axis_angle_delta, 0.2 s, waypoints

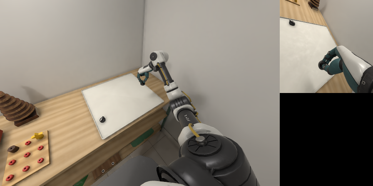R 541 -424 165, 0 0 -100, 76 65 0, 6, tips 15 36 124, 23 57 125, 6 56 125, -10 43 56, -22 41 51. Base. Head -36 41. Camera 89 -59 611, 57 -43 -70, -58 -81 3

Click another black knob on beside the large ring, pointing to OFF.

position: 0.1 0.2 0.0; rotation: -0.93 0.35 0.10 0.2; gripper: 0.0; thumb: 0.1 2.7 -1.2; index: -0.2 -1.5 -0.6; middle: -0.1 -1.4 -0.7; ring: 0.0 0.0 0.0; little: 0.1 -0.1 0.1
base: 0.4 2.0 1.5
